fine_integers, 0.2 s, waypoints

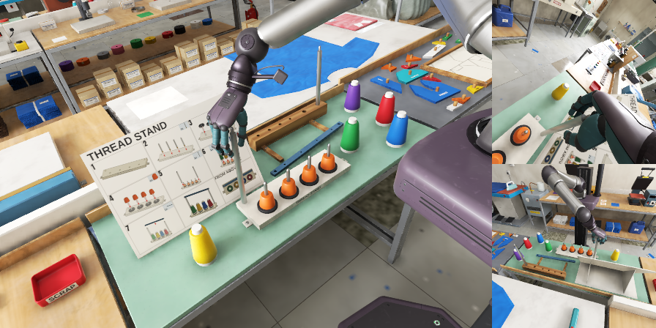R 479 311 224, 1 0 -100, -34 94 -1, 29, tips 15 25 124, 24 69 125, 6 69 126, -10 41 66, -21 39 60. Base. Camera -110 528 690, 71 -29 -64, -46 -88 -11
47938,31084,22438,-5455,30829,-100,2943,1521,2451,12448,2369,6892,12521,596,6895,12554,-983,4061,6614,-2104,3861,5986,0,0,0

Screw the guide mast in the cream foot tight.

47881,30959,22267,-14153,28058,-88,2946,1538,2461,12450,2356,6953,12502,598,6889,12557,-988,4033,6531,-2115,3866,5955,-3,11,-1
